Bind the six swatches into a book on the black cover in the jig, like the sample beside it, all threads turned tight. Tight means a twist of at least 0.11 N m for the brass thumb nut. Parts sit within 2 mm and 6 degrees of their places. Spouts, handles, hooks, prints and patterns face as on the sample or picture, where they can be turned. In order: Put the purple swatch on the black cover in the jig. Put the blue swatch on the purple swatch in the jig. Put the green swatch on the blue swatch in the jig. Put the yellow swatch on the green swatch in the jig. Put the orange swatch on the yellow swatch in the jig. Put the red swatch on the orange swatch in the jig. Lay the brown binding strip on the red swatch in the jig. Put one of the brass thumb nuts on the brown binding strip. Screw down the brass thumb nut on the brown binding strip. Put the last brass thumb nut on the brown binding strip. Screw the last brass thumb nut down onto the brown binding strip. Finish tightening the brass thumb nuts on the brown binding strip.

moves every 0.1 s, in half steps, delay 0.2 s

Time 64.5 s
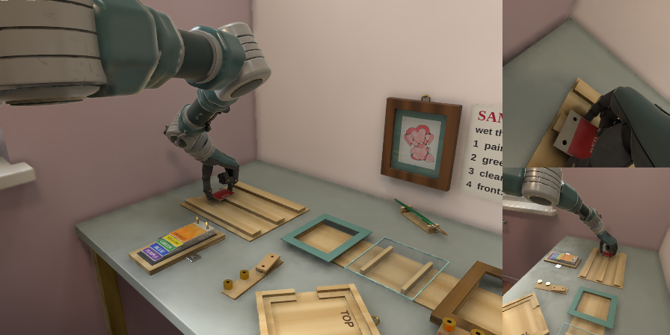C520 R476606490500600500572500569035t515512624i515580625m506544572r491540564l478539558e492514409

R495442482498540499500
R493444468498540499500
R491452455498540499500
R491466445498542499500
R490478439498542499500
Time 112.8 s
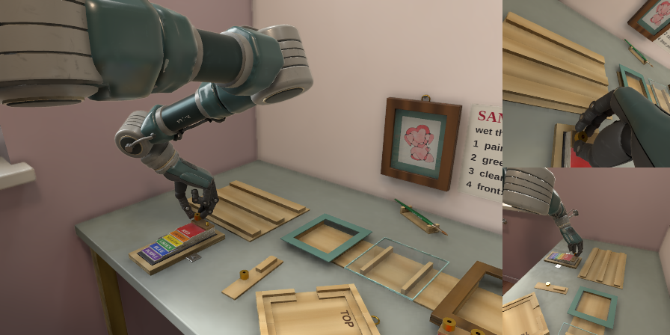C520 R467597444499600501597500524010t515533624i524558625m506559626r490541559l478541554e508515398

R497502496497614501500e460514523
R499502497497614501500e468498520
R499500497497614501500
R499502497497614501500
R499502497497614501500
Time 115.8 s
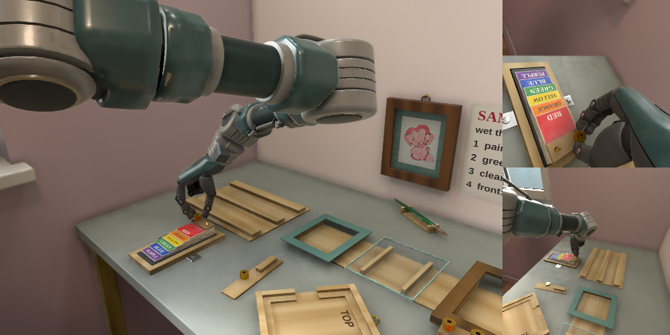C520 R467598443500600500401500517017t515530624i524562626m507563626r490541559l478541554e526518375

Ri500501500m500500499
R499498497r500500502l500498503
Rl500500502
R499496497500478500500r500500502l500500502
R497496496501436498500r500500502
R496496498503402499500l500500502
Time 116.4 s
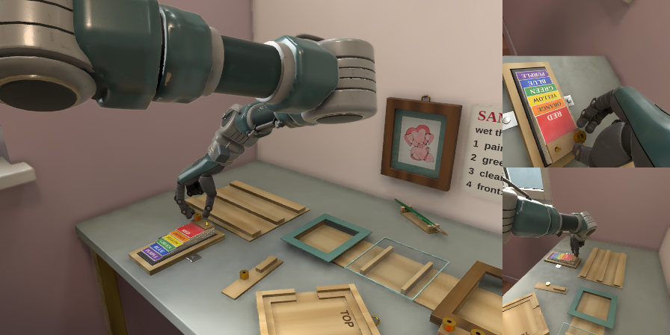C520 R467598443500600500401500517020t515529624i524564625m507565625r490541562l479538557e526518375

R496496500502390501500r500500502
R498496499500388500500
R499498497501388498500r500499501e426508573
R499498497501388498500r500499501
R498498499501388498500
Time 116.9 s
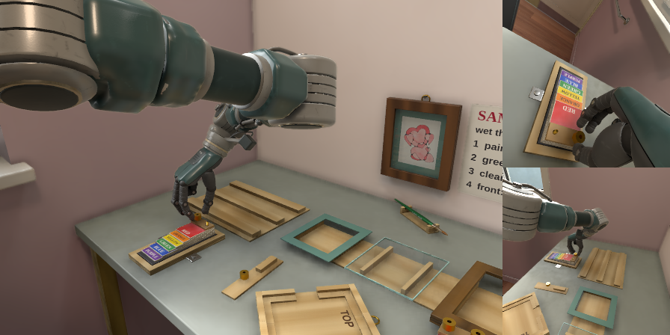C520 R467597443499600501417500444020t515529624i524564625m507565625r490541565l478539560e515524389

R496500498501388498500
R497500496502388496500
R499500497502388496500
R498498499503388499500e472480524
R496500498501388498500e484464519
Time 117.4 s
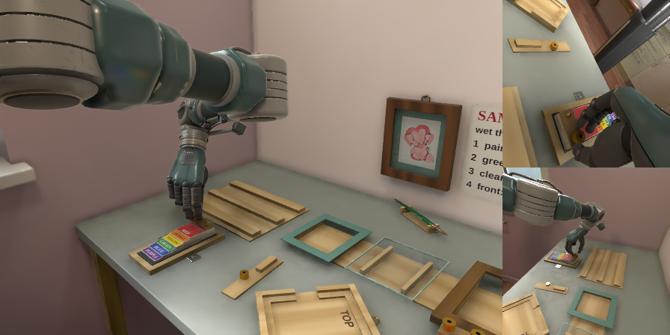C520 R467597443499600500499500400020t515529624i524564625m507565625r490540566l478539560e500523402

R497498496501388498500
R497500496501388498500
R499500497503390499500
R499500497503390499500
R497498496502390501500
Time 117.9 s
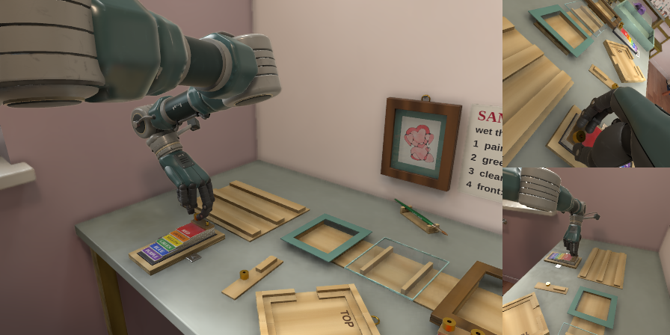C520 R467597444500600500583500444020t515529624i524564625m507565625r490540566l478539560e498516405

R497498496500390500500e540470477
R497498496501390498500
R497498496503390499500e558484455
R499498497502390501500
R502500496502390501500
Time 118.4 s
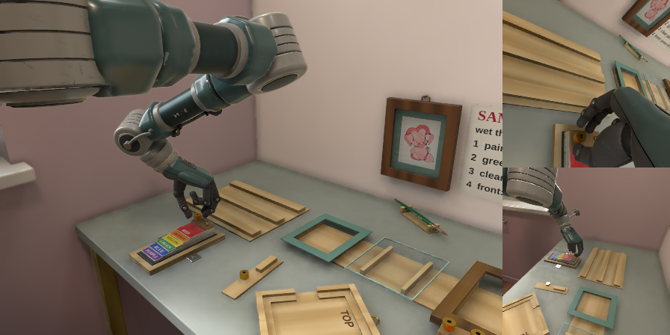C520 R467597444500600500593500537020t515529624i524564625m507565625r490540566l478539560e507510400

R501498498502390501500
R499498497502390501500
R498496499502392501500
R501498498504412502500t500505500i500495500m500495500e540494441
R502500501504452502500
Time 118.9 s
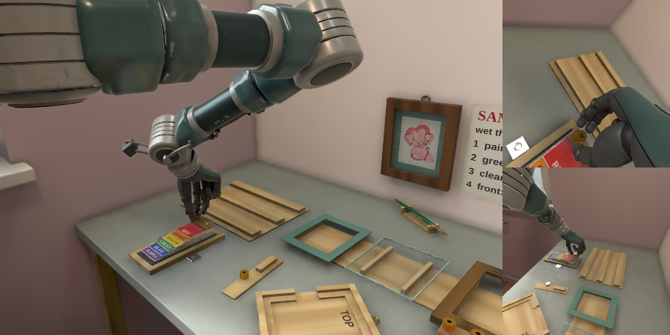C520 R466597443500600499522501598020t515529624i524564625m507565625r490540566l478539560e523506384

R502504501i500495500m500495500
Rt501501499i500499499m500500499
Rt501502499i499499499m500500499r500500498l501501498
Rt501503499r500500497l501500497
R501502498500520500500t500504499i500499500m500498500l501500497
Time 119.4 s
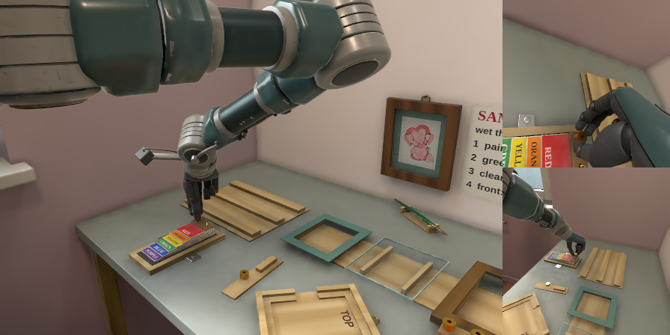C520 R466598443500600500482500598012t515533624i524559625m507560625r490540566l478539560e528505377

R498502499498560499500r500500497l500500498
R496502498498594499500i500498500l500501498
R496502500498608499500t500502500r500501498
R498502499500612500500t501502500
R498502499498612499500
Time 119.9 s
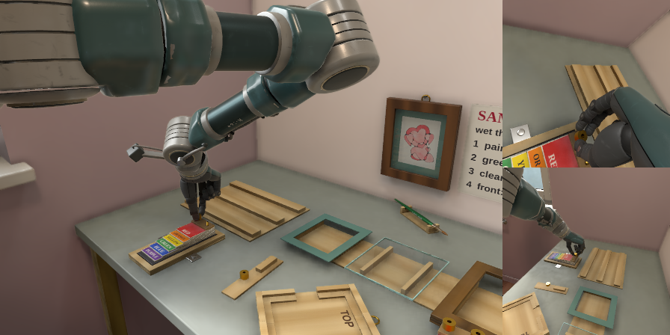C520 R466598443500600500517500599010t514535623i524559625m507560625r490540562l479539556e524508382

R499502497498612499500t502504499e431524564
R499502497498612499500t502505499i500498499m499498499r499501499l500500499
R499500497498612499500
R499502497496612498500r500501498
R499502497496610500500l500501499
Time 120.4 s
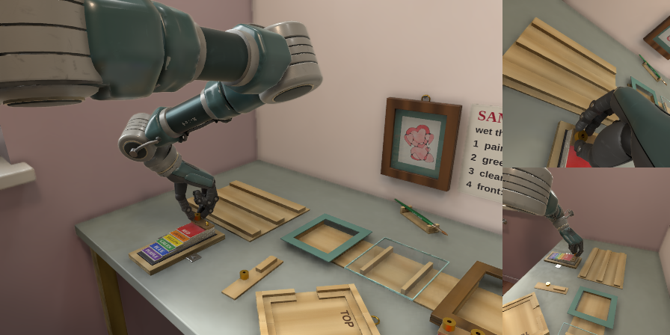C520 R466598444499600501591500542010t514534624i524558625m506560625r490541561l479540555e509514397

R499500497497610501500e456516525
R499500497497610501500e465502521
R499500497498612499500e471494519
R499500497498612499500
R501498498500610500500
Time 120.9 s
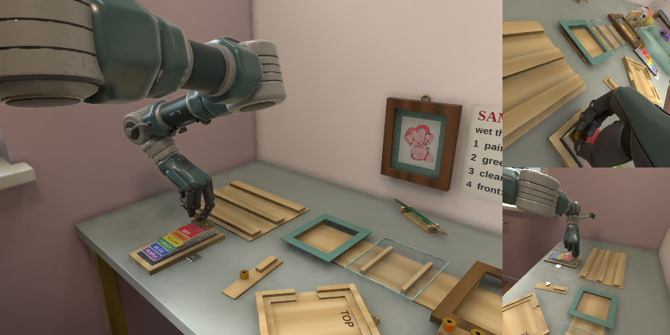C520 R467598444500600500586500449009t515535624i524558625m506559624r490542559l478541554e498519404

R501500498499610502500
R501498498499610502500
R499498497499610502500
R499498497500610500500
R500498496500610500500
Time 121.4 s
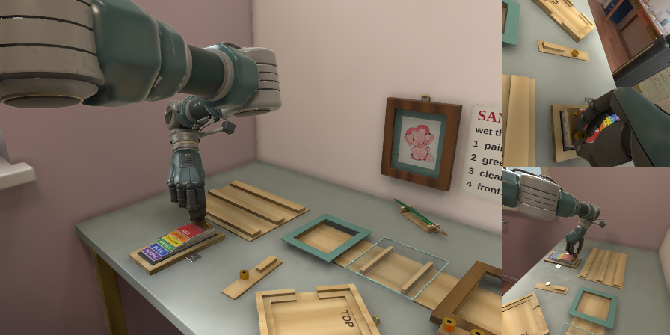C520 R467598444500600500507500400009t515535624i524558625m506560624r490542559l478541554e499522403

R500498496499610502500
R500498496499610502500
R499498497500610500500t501503499i499497499
R499498497500610500500
R499498497499610502500
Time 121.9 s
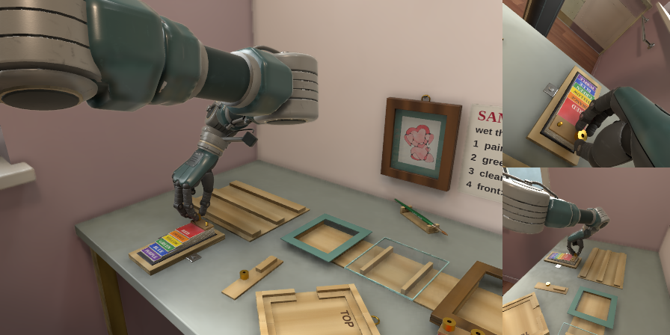C520 R467598443500600500422500438009t515535624i524558625m506560625r490542559l478541554e513523391

R499496497499590502500
R497496496502550501500
Rm501498500
Rt501502500i499498500m501499500
Rr500499501l501499501
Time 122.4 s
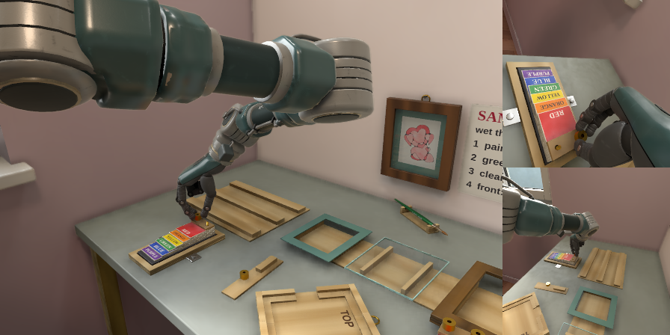C520 R467598442500600500401500513010t515535624i524558625m506560625r490542559l478541554e526518377

hold
hold
Rt500501500i500499500r500501500l500501500
Rt500499500i500501500m500501500r500501499
Rt500499500
Rt500498500i500502500m500502500l500500499
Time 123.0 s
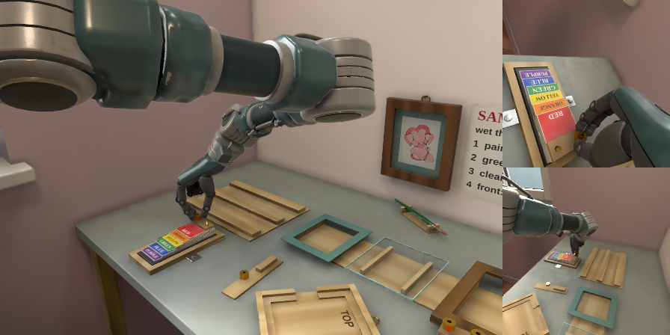C520 R467598443500600500401500513010t515534624i523559625m507560625r491541560l479540554e526518376

Rt500497500i500503500m500503500
Rt500497500i500504500m500503500
Rr500499501l500500501
Rr500498503l500499504
Ri500501500m500501500r500499505
Rl500499504
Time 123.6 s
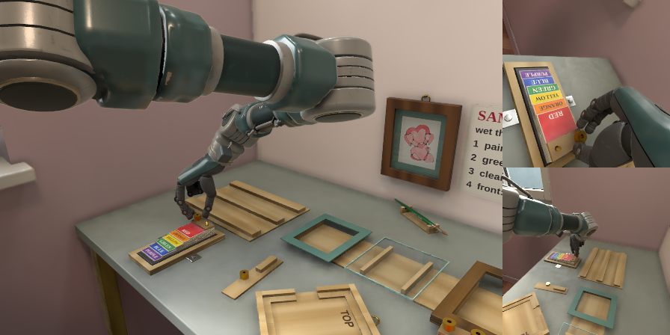C520 R467598443500600500401500513019t514530624i524563625m507564625r491542559l478541554e526518376

Rt501499500r499500503
R498496499500496500500
R498496499500458500500r500500502l501500501
R498496499501414498500
R496496498501388498500r500500501
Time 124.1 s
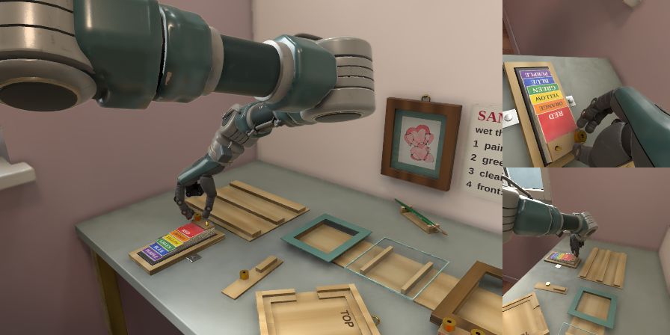C520 R467598443500600500401500512020t515529624i524564625m507565625r490540565l478539559e526518376

R496496498501380498500
R499496497500380500500
R499498497500380500500e421504571
R499498497501380498500
R498498499503378499500
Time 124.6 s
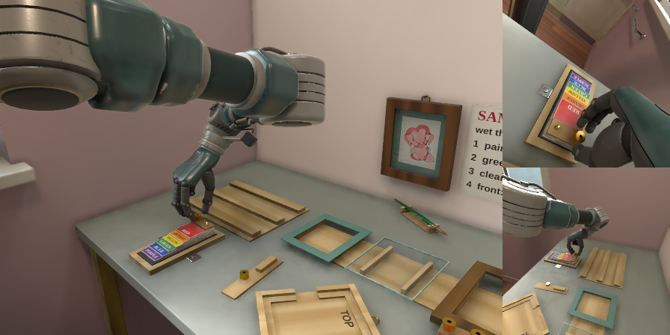C520 R467597443500600500428500430020t515529624i524564625m507565625r490540566l479539559e511523392

R499500497503378499500
R497500496501380498500
R497500496502380496500
R496498498502380496500
R499500497503380499500
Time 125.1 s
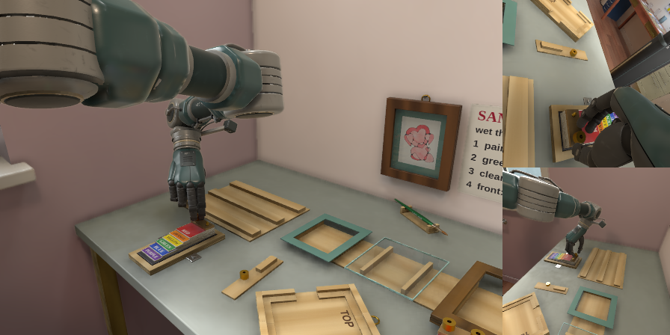C520 R467597444499600500524500403020t515529624i524564625m507565625r490540566l479539559e498522403

R499500497503382499500e513472500
R499500497501382498500
R496498498501382498500
R497498496501382498500
R497498496503382499500
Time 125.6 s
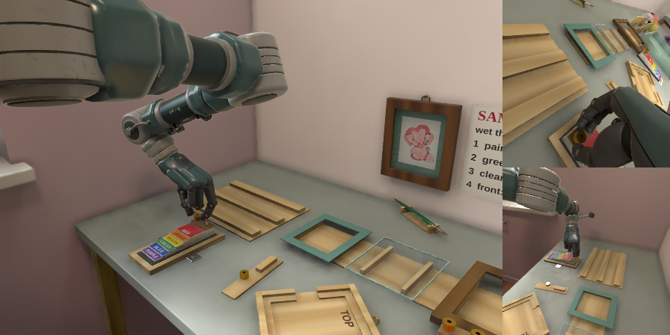C520 R467597444500600500596500473020t515529624i524564625m507565625r490540566l479539559e500516404

R497498496502380501500
R499498497502380501500
R499498497502382501500e569468436
R500498496502382501500
R499498497502384501500
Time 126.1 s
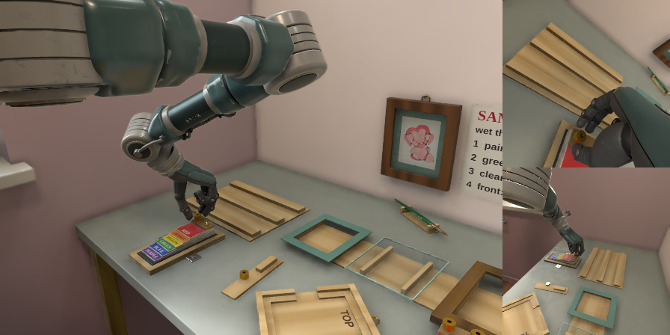C520 R466597443500600500572500570020t515529624i524564625m507565625r490540566l479539559e514509394

R501498498502388501500t500502500i500498500m500498500
R502498501504422502500t500505500i500495500m500495500e534498448
R502502501504466502500i500495500
Rt500505500i500496500m500495500
Rt500502499i500499499m499499499r500500499
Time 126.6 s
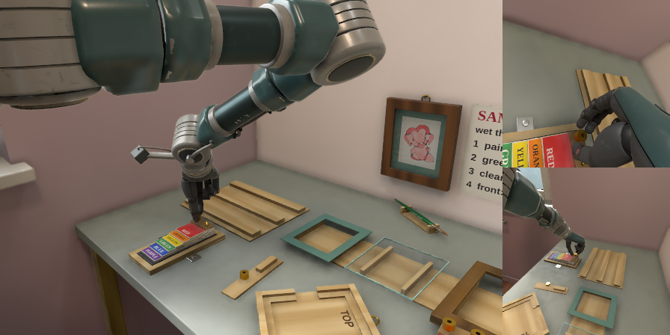C520 R466597443500600500486500599017t515531624i524562626m507563625r490540566l479539559e527504378

Rt500503498i500499499r500500497l500500498
R501502498500504500500t500506498i500497499m500497499
R498502499498538499500r500500497l500500497
R498502499498582499500t500504500m500497500r500500497
R496502500500610500500r500501498l500501498
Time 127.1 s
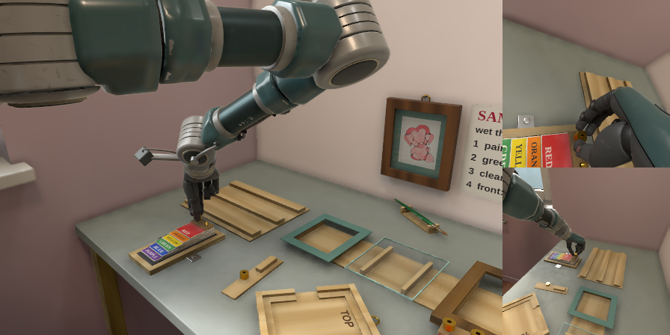C520 R466598443500600500484500599010t515534624i524559625m506560625r490540564l479540558e527505377

R498502499500618500500r500501498e441526571
R498502499498620499500t502505499l500500499
R498502499498620499500m500497499r500501498l500500499
R498502499498620499500i499499500
R499502497496620498500t503506499l501500499
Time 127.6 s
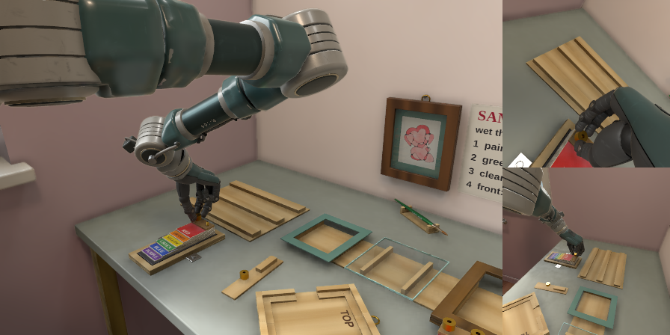C520 R466598443499600500565500576009t514534624i524557625m506559625r490541561l478540555e516511391

R499500497496622498500
R499502497498622499500e448526530
R499502497497620501500
R499500497497620501500e466508519
R500500496497620501500
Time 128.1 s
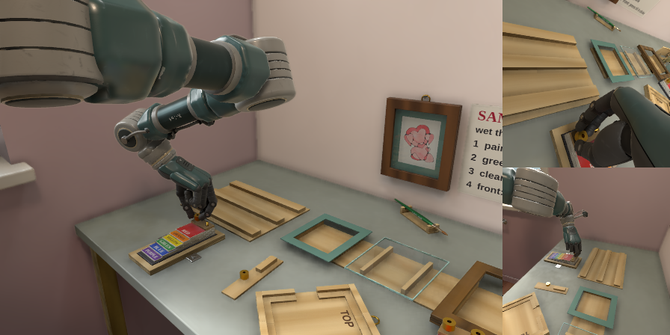C520 R467598444500600501598500482009t514535624i524558625m506560626r490542559l479540554e501519402

R499500497497620501500
R499500497499622502500t505505498
R499500497499622502500t505504498
R500500496499620502500m500496498
R499498497497620501500t502505499
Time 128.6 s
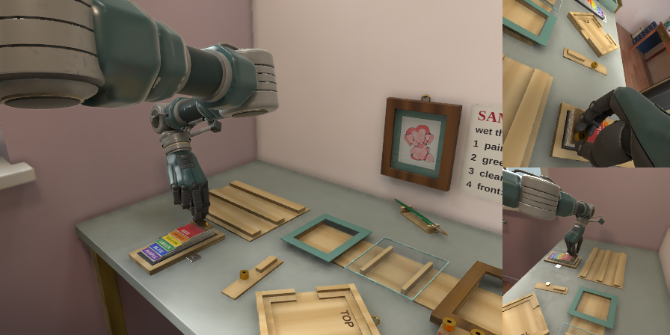C520 R467598444500600500535500406009t513535624i524558625m506560626r490542559l479540554e497522404

R499498497497620501500
R499496497499620502500
R499496497500620500500
R501496498500620500500
R498498499500618500500t500503499i500499500m499495498
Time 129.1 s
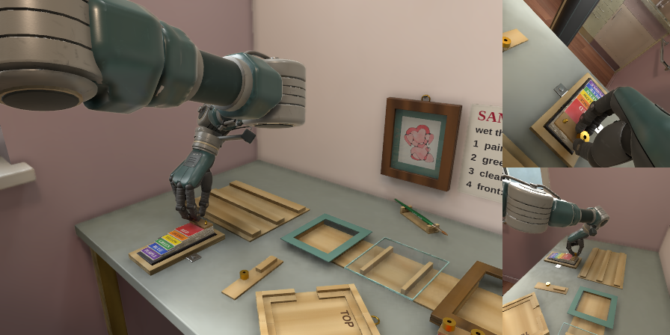C520 R467598443500600500436500423009t516535624i523556625m507561626r490542559l479540554e509525394

R500498500500616500500t499502499
R500498500501582503500t498503499
R499498497501538503500m500497499
R498500499502508501500m500498500
R498500499t500502500i500501500
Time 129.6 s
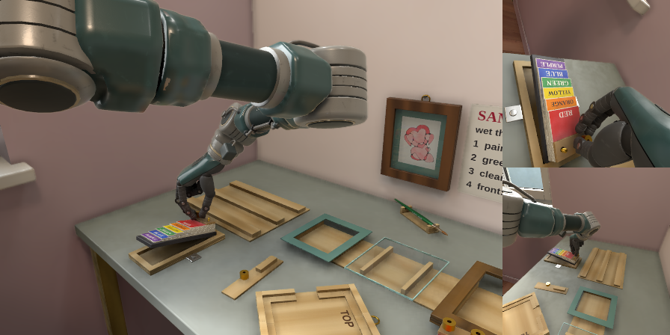C520 R467598442500600499400500508005t517537624i523555625m506559625r490542559l479540554e525520377

Rr500500501
hold
Ri500499500l500500501
Ri500499500
Rt500501500i500499500m500499500l500500499
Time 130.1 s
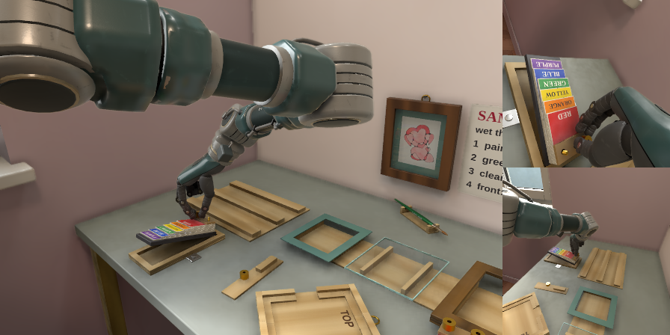C520 R467598443500600500401500511005t516537624i523556625m506559625r490542560l479540554e526520376

Rt500499500i500501500m500501500r500500499l500500499
Rt500498500i500503500m500502500
Rt499497500i500504500m500503500
Rt499497500i500504500m500503500
Rt499494500i500505501m500504500r500500502l500500502
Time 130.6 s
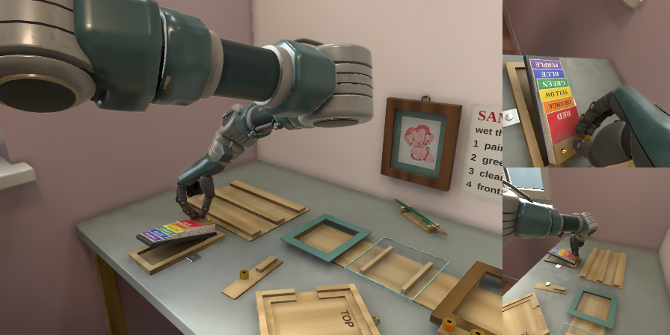C520 R467598443500600500401500511007t517536624i523556625m506560626r490542560l478540554e526520376

Rt498494500i500505500m500503499r500500503l501499504
Rt499496500m500501499r499500503
Ri501502500
Rm500499500r500500502l500500502
Rr500500502
